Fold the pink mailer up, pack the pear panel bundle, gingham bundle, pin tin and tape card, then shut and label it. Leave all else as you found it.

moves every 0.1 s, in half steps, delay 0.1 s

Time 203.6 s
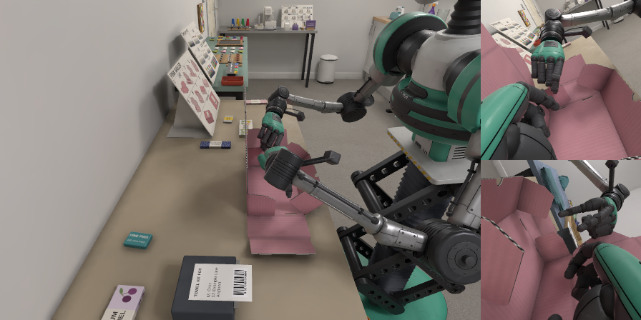C533 R520615444456580460517464408029t516516607i516577608m506543574r490541566l479539560e610604512 L529606401519590539516536408062t515506625i515401625m506457574r490460566l478461560e595600335

L504498478514494489500
L499502493504498495500
L497502501
hold
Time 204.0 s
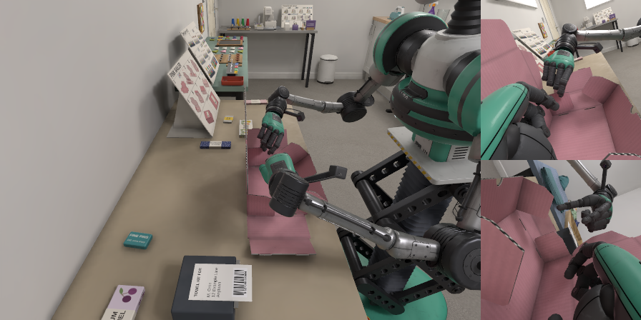C533 R520615444456580460517464408028t516517607i516577608m506543574r490541566l479539560e610604512 L531605396525583550525545414062t515506625i515401625m506457574r490460566l478461560e599601334

hold
hold
L495502502
hold
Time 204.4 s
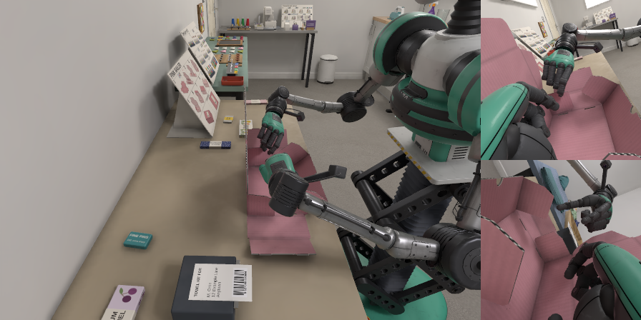C533 R520615444456580460517464408028t516517607i516577608m506543574r490541566l479539560e610604512 L531605396525583550525544414062t515506625i515401625m506457574r490460566l478461560e599601334

hold
L497502501
Lt507496501i500496499m500500502
Lt536474499i502486495m499499517r500501508l500500501
Lt556446485i507470485m498467547r498488538l499499519
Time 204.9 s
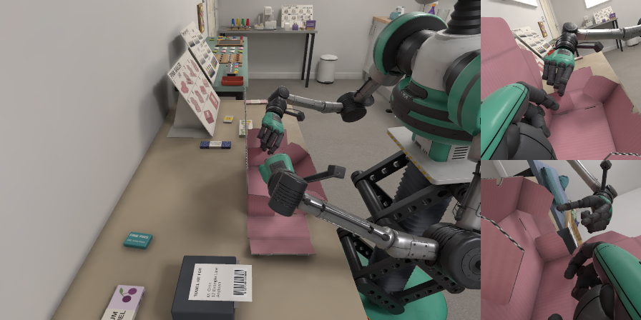C533 R520615444455580460517464408028t516517607i516577608m506543574r490541566l479539560e610604512 L530605396525583550525544414062t516505625i515400625m506457575r490460566l478461560e599601334

Lt550423466i509464477m498414541r493444553l491475542
Rt503498500 Lt512417453i509474481m499395508r493401525l483431533
Lt485439462m500422481r494409494l483423509
Lt477468480i503495494l487446488
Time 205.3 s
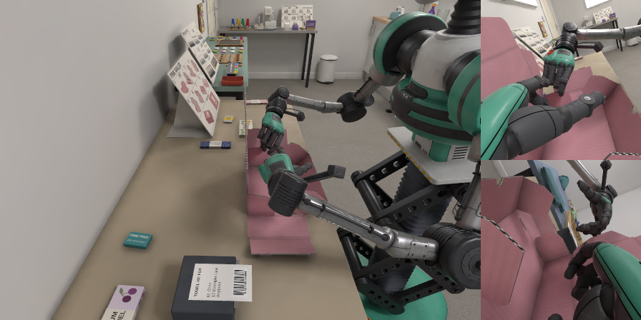C533 R520615444455580460517464408028t516517607i516577608m506543574r490541566l479539560e610604512 L530605396525583550525544414042t579429594i524363604m504380624r484408622l472436602e599601334

Lt487490495i501496495m500492492r500485488l498479487
Lt494497500m500498497r500495495l500493493
Rt503499500 L497530501502500496500l500495495
L499574502502498492500t498499500
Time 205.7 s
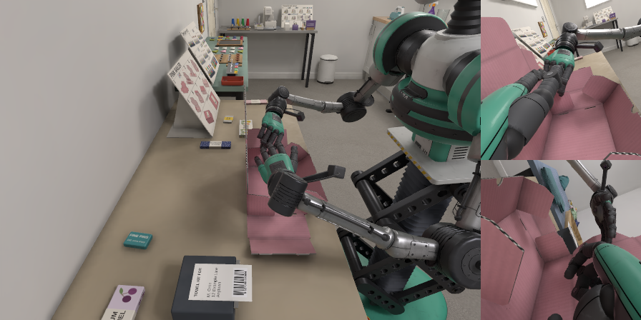C533 R520615444455580460517464408028t516517607i516577608m506543574r490541566l479539560e610604512 L530605396525583550525544414030t557398575i527357597m504348603r482356599l461381589e599601334

L501598503500496491500t499499499
L501598503500496491500
L498578504
L498554504
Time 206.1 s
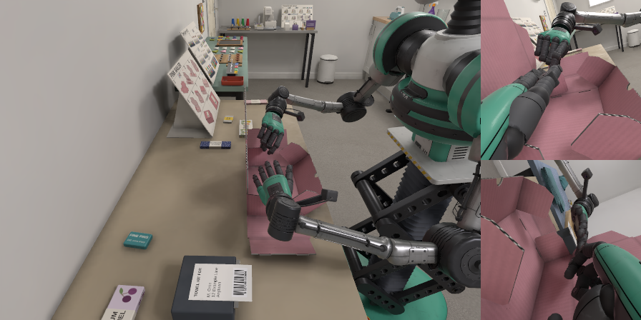C533 R520615444455580461517465408028t516517607i516577608m506543574r490541566l479539560e610604512 L531623396529581551530543415029t555396575i527357597m504347602r482355598l460377585e602604337

L498530504
Rt502498500 L499518502
hold
hold
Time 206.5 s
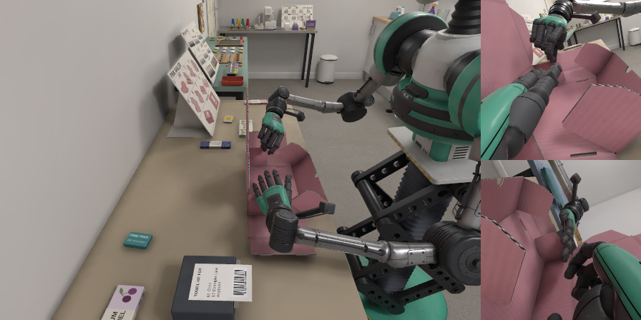C533 R520615444456580460518464408028t517517607i516577608m506543574r490541566l479539560e610604512 L531629397527582551529544415029t555396575i527357597m504347602r482355598l461376584e603604338

R494510499 L498512499500500491500l498502502
R497492501
R504472502496498498500 Ll498502503
R508454502496496498500t500500499 Ll497503503
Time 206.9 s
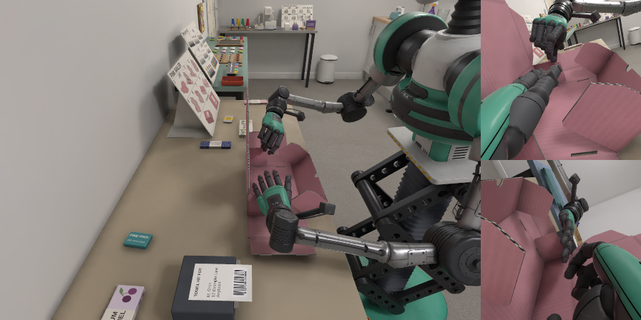C533 R520615444456580460517464408029t518516607i516577608m506543574r490541566l479539560e610604512 L530629397526582551529544415029t555396575i527357597m504347602r482355598l461376584e603604338

R514452502499496497500t498501500 L502512501
R535468501499498484500 Ll497502502
R560484499498500471500 Ll498503503
R573492499497500463500 Ll498503503
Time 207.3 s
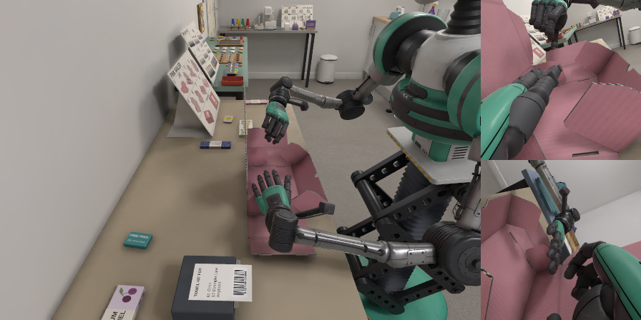C533 R525606445461582458517462409028t517517607i516577608m506543574r490541566l479539560e609602514 L530629397526582551528544415029t555396575i527357597m504347602r482355598l460377584e603604338

R575494500497500463500e531500514 Ll498504504
R575494500497498463500e530500512 Ll498503503
R573498499499498464500e531496514 Ll498503503
R569512499499498469500e541494512 Ll498502503
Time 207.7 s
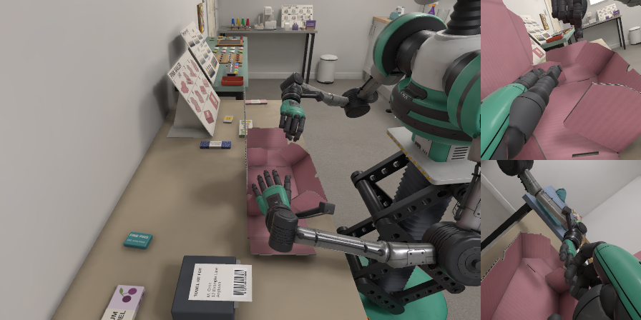C533 R543604445483588457507457410028t516517607i516577608m506543574r490541566l479539560e616602518 L530629397526582551528544415029t555396575i527357597m504347602r482355598l460378585e603605338

R562528500499500475500e547498509
R535540501501500485500e537502502
R501544498 Ll499502502
R453524498
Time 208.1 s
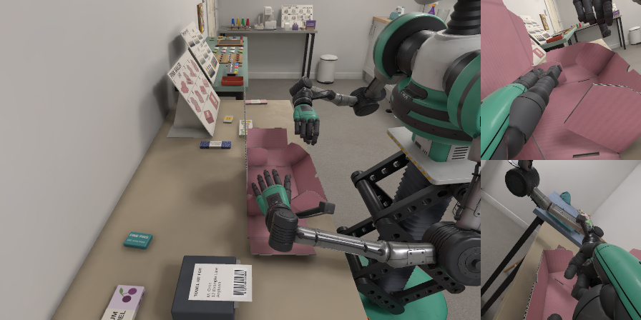C533 R556609445499590456499456410028t516517607i516577608m506543574r490541566l479539560e625601520 L530629397526582551528545415029t555396575i527357597m504347602r482355598l460377585e603605338

R416502500
R411496500
R425508500 Ll499502502
R438522500t498499500
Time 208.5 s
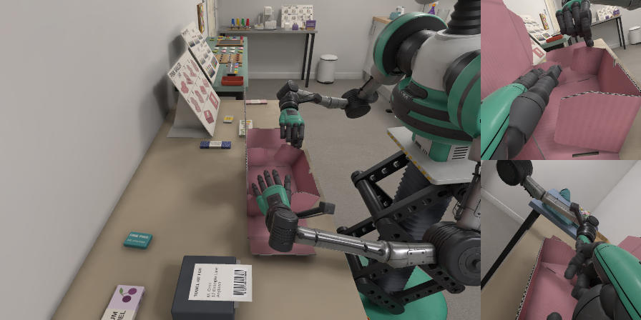C533 R543612445500590457499457410028t517518607i516577608m506543574r490541566l479539560e613602516 L530629397526582551528544415029t555396575i527357597m504347602r482355598l460377585e603604338

R449528500 L502514501500500491500l499503503
R470522499 L497520501498500504500
R487514499t498498500 L493528501497500516500
Rt497497500 L488532501496500522500
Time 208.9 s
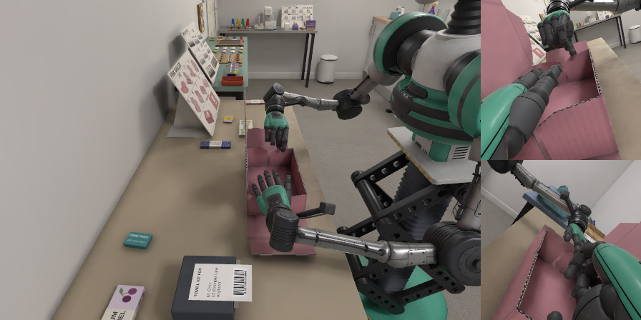C533 R533614445500590457499457410026t518519606i516577608m506543574r490541566l479539560e605601513 L530630397523583551527545415029t555396575i527357597m504347602r482355598l460378586e603605338

Rt497496500 L488530501494500522500
L493524501496500509500
Rt497496500 L497518501499500497500l499501501
hold
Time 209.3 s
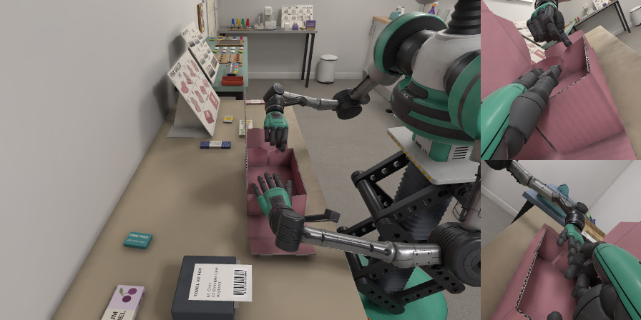C533 R533614445499590457499457410027t517518606i516577608m506543574r490541566l479539560e605601513 L527633397507587549518547414029t555396575i527357597m504347602r482355598l460378586e606606338

Rt496496500
R496510500 L500514500499500493500
R497490501t497495500
R497464501 Ll500502503
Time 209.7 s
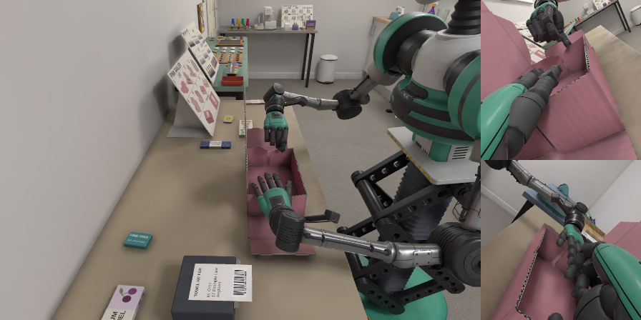C533 R532614445499591458499458409028t515518607i516577608m506543574r490541566l479539560e605601513 L527633397506587549518547414029t555396575i527357597m504347602r482355598l459377584e606606338

R497444501t500499500
R499446502t502502500
R500466500498498499500
Ll500502502
